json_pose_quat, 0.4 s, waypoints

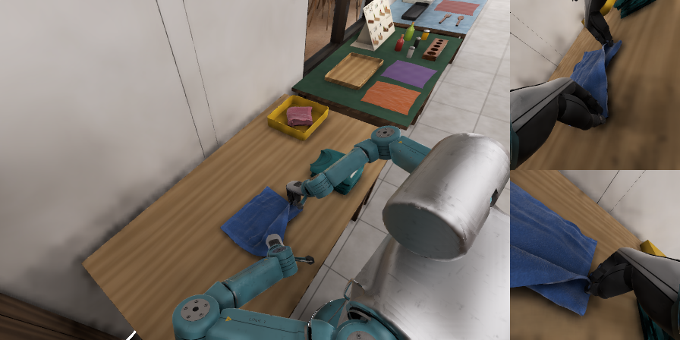R 512 -113 818, -1 4 -100, 98 -18 -1, 0, tips 16 38 125, 22 53 126, 3 50 126. L 408 101 817, 1 0 -100, -89 46 -1, 4, tips 15 -38 125, 21 -56 126, 4 -57 125. Base. Camera 134 378 1719, 52 -42 -75, -69 -72 -7
{"right": {"position": [0.512, -0.113, 0.818], "rotation": [0.017, -0.769, -0.639, -0.009], "gripper": 0.000, "thumb": [0.016, 0.038, 0.125], "index": [0.022, 0.053, 0.126], "middle": [0.003, 0.050, 0.126]}, "left": {"position": [0.408, 0.101, 0.817], "rotation": [0.001, -0.520, 0.854, -0.003], "gripper": 0.004, "thumb": [0.015, -0.038, 0.125], "index": [0.021, -0.056, 0.126], "middle": [0.004, -0.057, 0.125]}, "base": [0.000, 0.000, 0.000]}

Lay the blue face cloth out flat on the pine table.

{"right": {"position": [0.505, -0.113, 0.836], "rotation": [0.021, -0.755, -0.656, -0.011], "thumb": [0.016, 0.054, 0.120], "index": [0.020, 0.042, 0.123], "middle": [0.005, 0.046, 0.124]}, "left": {"position": [0.408, 0.101, 0.814], "rotation": [0.000, -0.521, 0.854, -0.002], "gripper": 0.007, "thumb": [0.014, -0.037, 0.125], "index": [0.021, -0.059, 0.126], "middle": [0.004, -0.058, 0.126]}}
